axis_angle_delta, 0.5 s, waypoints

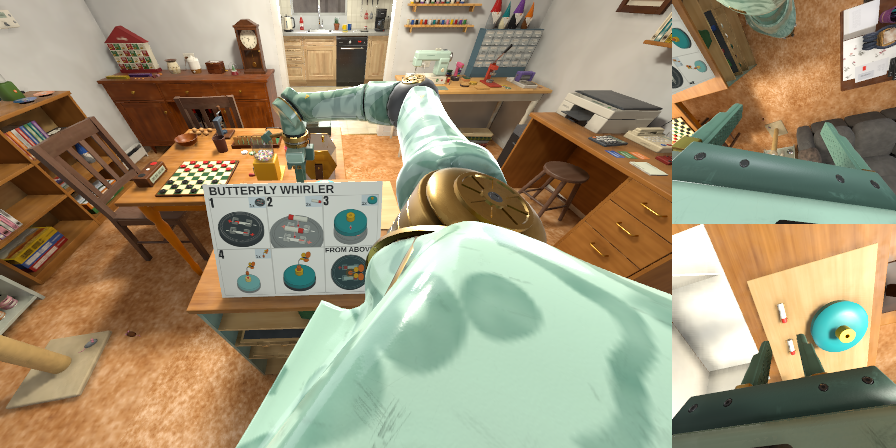R 441 -542 168, -1 0 -100, 46 -89 0, 36. L 286 219 569, 13 0 -99, -1 100 0, 110. Base. Head -63 46. Camera 83 -72 574, 32 -62 -72, -89 -45 0

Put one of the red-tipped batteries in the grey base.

right position: 0.1 0.2 -12.2; rotation: -0.25 -0.57 0.79 0.8
left position: 0.0 0.0 0.0
base: 0.0 0.0 0.0
